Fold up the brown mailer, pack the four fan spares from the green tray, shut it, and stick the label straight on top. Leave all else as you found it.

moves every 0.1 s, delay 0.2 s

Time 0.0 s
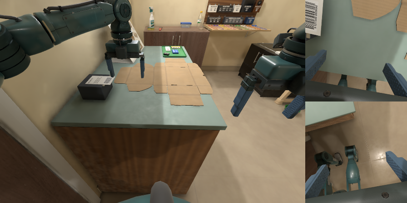C539 R561556305500600500600500494110e621512260 L473564368500600500600500494110e424520312 E503539

hold
E491501
E469505
E436509
E402514
E375518
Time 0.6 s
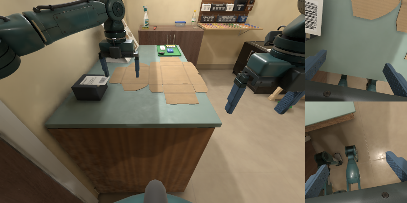C540 R556556309500600500600500500110e619512268 L464564366500600500600500500110e419520307 E499540

E359520
E356521
E367519
E391516
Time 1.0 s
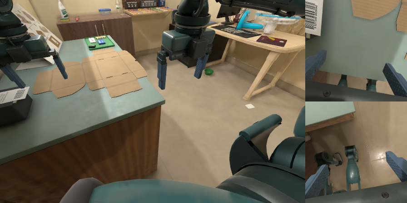C544 R510554328500600500587500550110e584510324 L402563332500600500587500550110e392518259 E470544

E425511
hold
hold
hold
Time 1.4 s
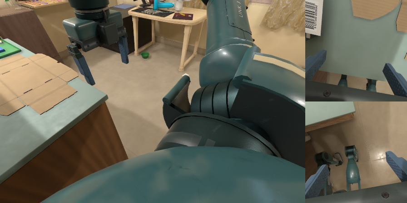C548 R465553324500600500555500583110e534509353 L366561279500600500555500583110e391517209 E443548

hold
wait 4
B500498501
B500495503
B500493505
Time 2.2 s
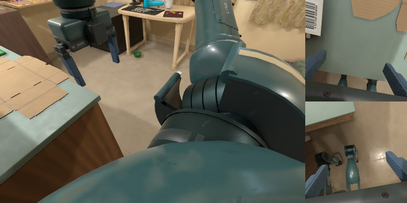C548 R463553324500600500553500585110e531509354 L365561276500600500554500584110e391517207 E442548

B500491507
B500488508
B499486510
B499483511
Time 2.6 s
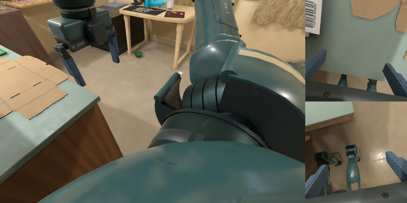C548 R463553324500600500553500585110e531509354 L365561276500600500554500584110e391517207 E442548

B499481513
B500479514
B500477516
B500475517
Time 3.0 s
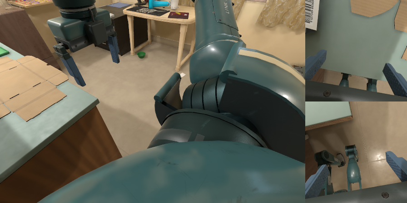C548 R463553324500600500553500585110e531509354 L365561276500600500554500584110e391517207 E442548

B500474518
B499472519
B499470521
B500468522
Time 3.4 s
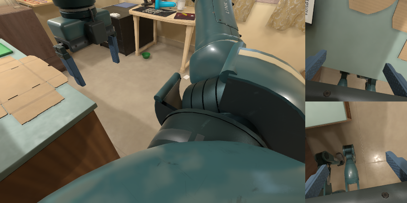C548 R463553324500600500553500585110e531509356 L365561276500600500554500584110e392517207 E442548

B500466523
B500465524
B499464525
B499463525
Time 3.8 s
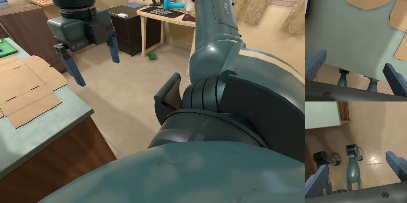C548 R463553324500600500553500585110e531509354 L365561276500600500553500584110e391517207 E442548

B500462526
B500462527
B500461527
B500459528
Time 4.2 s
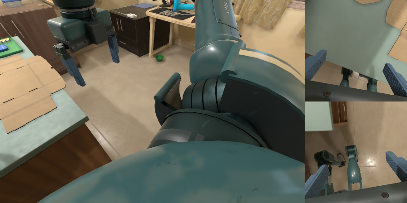C548 R463553324500600500553500585110e531509354 L365561276500600500553500584110e391517207 E442548

B500458528
B499459528
B499459528
B500459529
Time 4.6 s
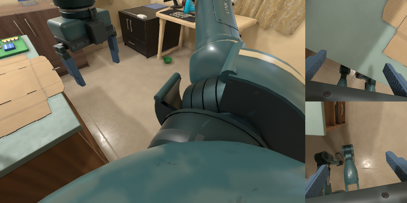C548 R463553323500600500553500585110e531509356 L365561276500600500554500584110e393517207 E442548

B500459529
B500459528
B500459528
B500460527
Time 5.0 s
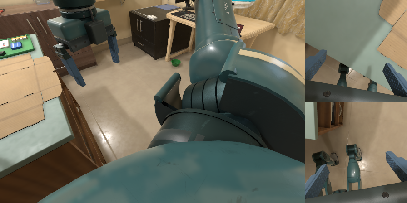C548 R463553323500600500553500585110e531509354 L365561276500600500553500584110e391517207 E442548

B499460527
B499461526
B500462527
B500464525
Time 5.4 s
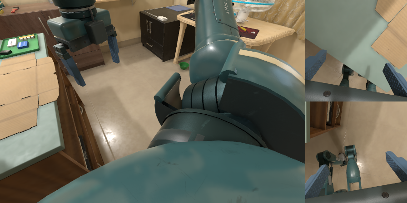C548 R463553324500600500553500585110e531509354 L365561276500600500554500584110e391517207 E442548

B500465524
B499465524
B499467523
B500468522
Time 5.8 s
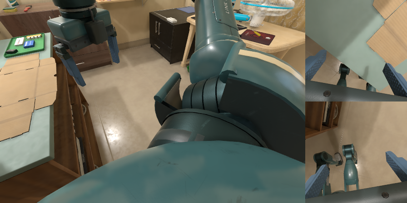C548 R463553324500600500553500585110e531509356 L365561276500600500553500584110e392517207 E442548

B500471520
B500472519
B499474518
B499476517
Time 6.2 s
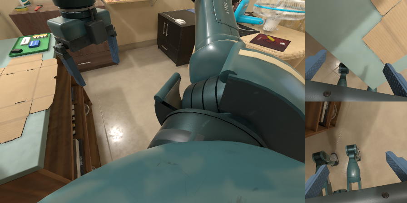C548 R463553324500600500553500585110e531509354 L365561276500600500553500584110e391517207 E442548

B500478515
B500480513
B500482512
B499484511
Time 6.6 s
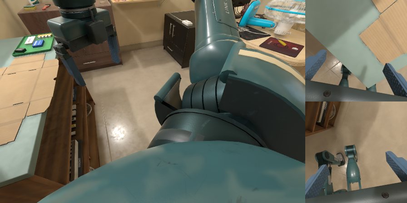C548 R463553324500600500553500585110e531509354 L365561276500600500553500584110e391517207 E442548

B499487509
B500490507
B500492506
B500494505
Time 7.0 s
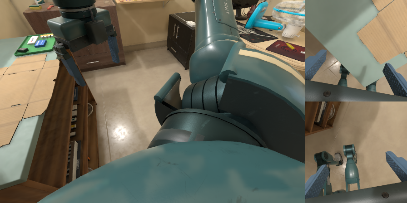C548 R463553324500600500553500585110e531509354 L365561276500600500553500584110e391517207 E442548

B500496503
hold
B500498501
B501497502
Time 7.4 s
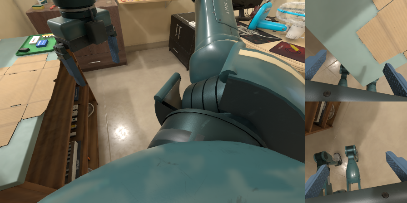C548 R463553324500600500553500585110e531509354 L365561276500600500553500584110e391517207 E442548

B502494505
B503491507
B504489508
B504487510
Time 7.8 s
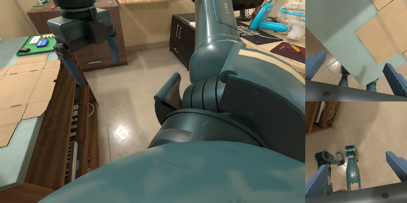C548 R463553324500600500553500585110e531509355 L365561276500600500553500584110e391517207 E442548

B505485512
B506483514
B507481515
B508479517
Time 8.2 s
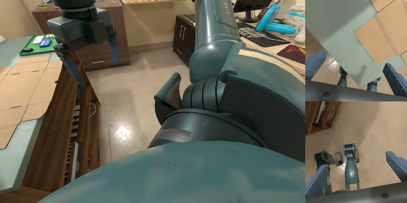C548 R463553324500600500553500585110e531509354 L365561276500600500554500584110e391517207 E442548

B508477518
B509475520
B510473522
B510471523
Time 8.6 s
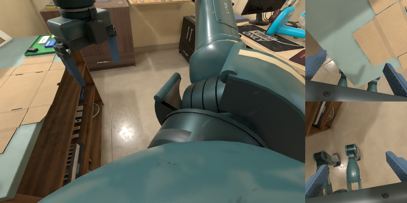C548 R463553324500600500553500585110e531509354 L365561276500600500554500584110e391517207 E442548

B511469524
B511468525
B512467527
B513466528
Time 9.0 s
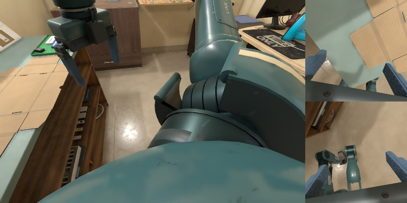C548 R463553324500600500553500585110e531509354 L365561276500600500554500584110e391517207 E442548

B514464529
B514463529
B514462530
B514461531
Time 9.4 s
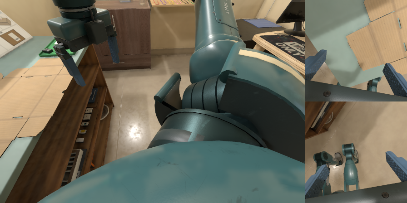C548 R463553324500600500553500585110e530509356 L365561276500600500553500584110e392517208 E442548

B514460532
B515460532
B515460532
B515460532
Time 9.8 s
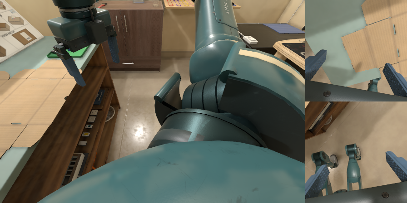C548 R463553324500600500553500585110e531509354 L365561276500600500554500584110e391517207 E442548

B515459533
B515458533
B515459533
B515459533
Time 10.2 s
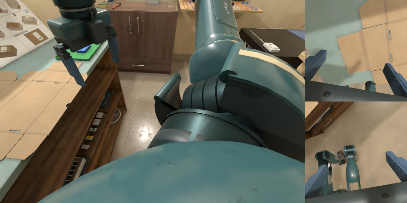C548 R463553324500600500553500585110e531509354 L365561276500600500553500584110e391517207 E442548

B515459533
B515460532
B515461531
B514462531
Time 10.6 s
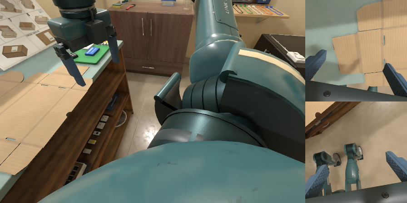C548 R463553324500600500553500585110e531509354 L365561276500600500553500584110e391517207 E442548

B514462530
B513463529
B513464528
B513466528
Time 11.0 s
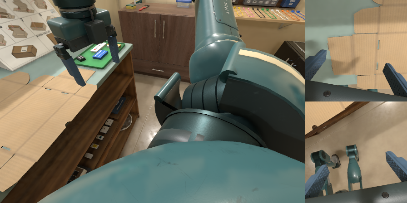C548 R463553324500600500553500585110e531509354 L365561276500600500554500584110e391517207 E442548

B512467526
B511469525
B511470524
B511471523
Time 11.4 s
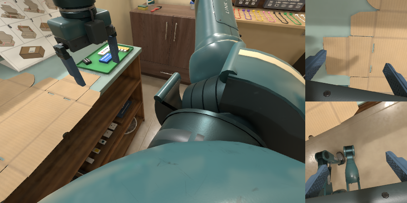C548 R463553324500600500553500585110e531509354 L365561276500600500554500584110e391517207 E442548

B510473521
B509475520
B508477519
B507479517
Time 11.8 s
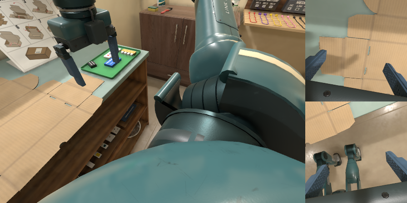C548 R463553324500600500553500585110e531509354 L365561276500600500554500584110e391517207 E442548

B506481515
B506483513
B505485512
B504488510
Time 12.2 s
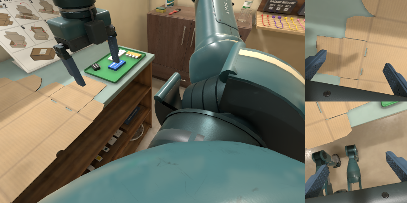C548 R463553324500600500553500585110e531509355 L365561276500600500554500584110e391517207 E442548

B503490508
B503492506
B502494504
B501497502
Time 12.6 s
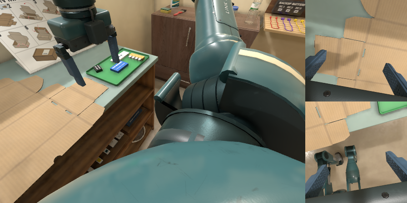C548 R463553324500600500553500585110e531509354 L365561276500600500553500584110e391517207 E442548

hold
hold
hold
hold
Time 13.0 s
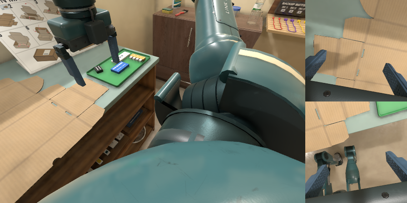C548 R463553324500600500553500585110e531509354 L365561276500600500553500584110e391517207 E442548

E505499
E524498
E555497
E590496
E619494
E637493
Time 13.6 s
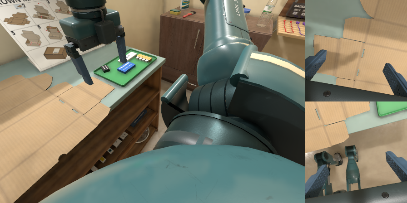C548 R475553327500600500564500577110e546509349 L372561293500600500564500577110e389517221 E449548

E641493
E631493
E607494
E571496
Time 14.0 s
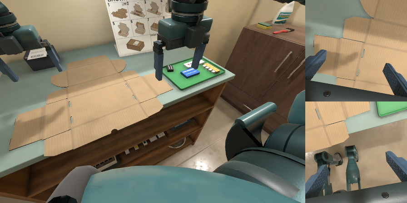C546 R523554326500600500593500538110e596510312 L416562344500600500593500538110e396518273 E477546

hold
hold
hold
hold
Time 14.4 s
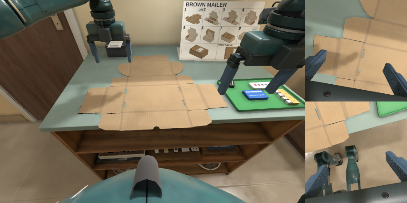C545 R556554310500600500600500501110e619510269 L464562367500600500600500500110e419518308 E499545

hold
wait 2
R500498500 L500498500
R500494500e500494500 L500494500e500494500
R500489500e500488500 L500489500e500488500
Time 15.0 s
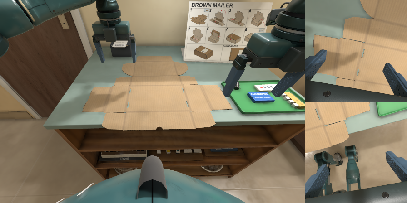C545 R557554309500600500600500500110e619510268 L465562367500600500600500499110e420518308 E500545

R500483500e500482500 L500483500e500483500
R500479500e500480500 L500479500e500480500
R500474500e499478500 L500474500e501477500
R500475500e499478500 L500474500e501477500
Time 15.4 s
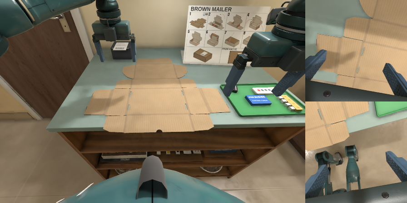C545 R557553309500600500600500500110e619511268 L465562367500600500600500499110e420519308 E500545

R500477500e500479500 L500478500e500479500
R500480500e500479500 L500481500e500480500
R500479500e500479500 L500480500e500479500
R500479500e500479500 L500478500e500479500
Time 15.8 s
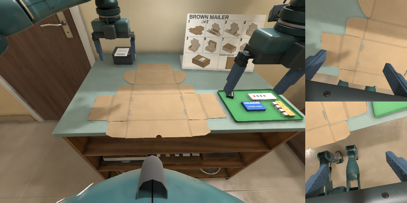C545 R557552309500600500600500500110e619511268 L465561367500600500600500499110e420519308 E500545

R500480500e500479500 L500479500e500479500
R500480500e500479500 L500480500e500479500
R500479500e500479500 L500479500e500479500
R500479500e500479500 L500479500e500479500
